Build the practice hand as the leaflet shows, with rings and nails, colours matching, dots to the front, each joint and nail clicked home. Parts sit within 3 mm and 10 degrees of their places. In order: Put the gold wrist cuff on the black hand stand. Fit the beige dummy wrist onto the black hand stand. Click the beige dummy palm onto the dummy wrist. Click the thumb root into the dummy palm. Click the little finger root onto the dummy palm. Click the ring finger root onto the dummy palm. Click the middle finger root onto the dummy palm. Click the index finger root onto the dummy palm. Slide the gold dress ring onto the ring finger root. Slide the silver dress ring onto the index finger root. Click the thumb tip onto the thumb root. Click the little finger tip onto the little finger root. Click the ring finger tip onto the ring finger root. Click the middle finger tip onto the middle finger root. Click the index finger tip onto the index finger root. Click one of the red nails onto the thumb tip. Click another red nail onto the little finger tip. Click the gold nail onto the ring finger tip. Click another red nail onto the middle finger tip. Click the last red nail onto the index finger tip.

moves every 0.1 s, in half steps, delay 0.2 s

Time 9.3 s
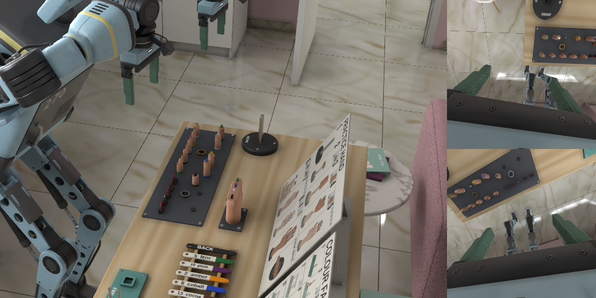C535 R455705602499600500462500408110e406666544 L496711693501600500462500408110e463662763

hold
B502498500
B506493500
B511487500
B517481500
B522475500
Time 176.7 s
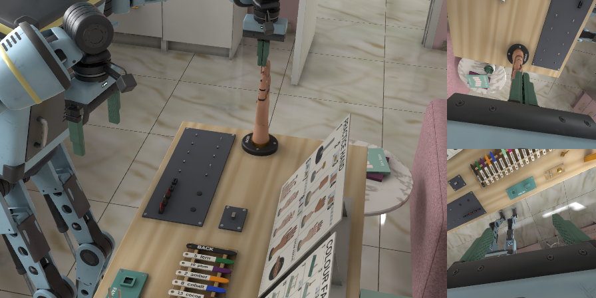C535 R445676506499600500462500408110e382655478 L531710654500600500402500519001e488673715

L500506500
hold
hold
hold
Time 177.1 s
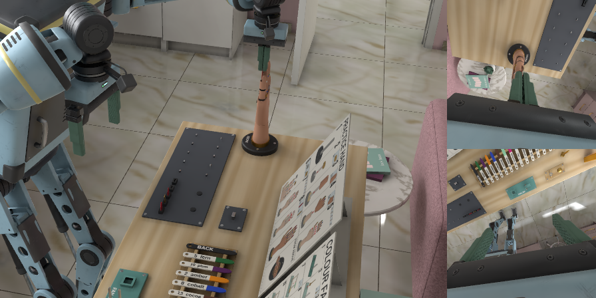C535 R445676506499600500462500408110e382655478 L531713654500600500402500519001e488674715

L501506499501500499500
L501510496503502497500
L500512497
L500512500
hold
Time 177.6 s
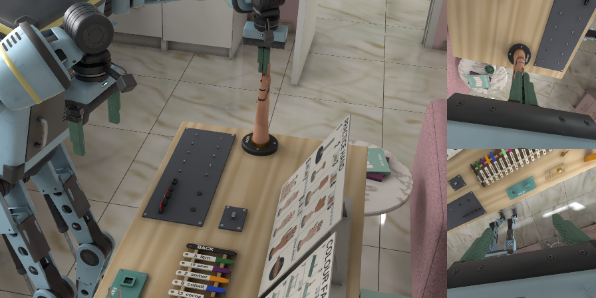C535 R445676506499600500462500408110e382655478 L532714653501600502402501520001e488675715

hold
L500500500
hold
L500502500
L500508500
L500514500
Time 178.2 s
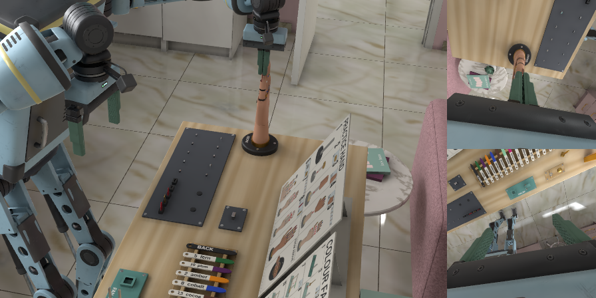C535 R445676506499600500462500408110e382655478 L532715654501600502402501520001e488675715

L500520500
L501524501
L501524501
hold
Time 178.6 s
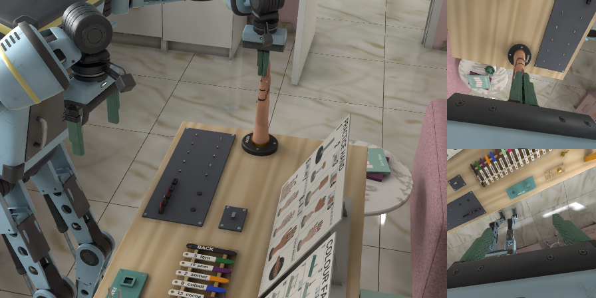C535 R445676506499600500462500408110e382654478 L531716654502600501402502520001e488675715

hold
hold
L501510501
L501500501
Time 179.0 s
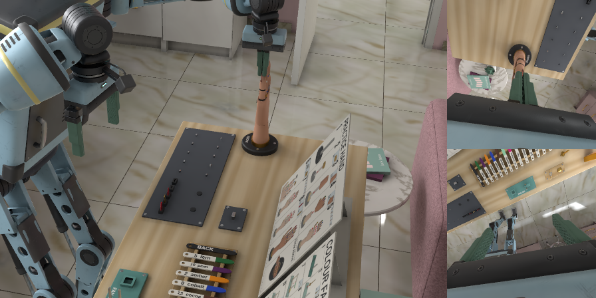C535 R445676506499600500462500408110e382655478 L531716654502600501402502520001e488675715

L503498500
hold
hold
hold
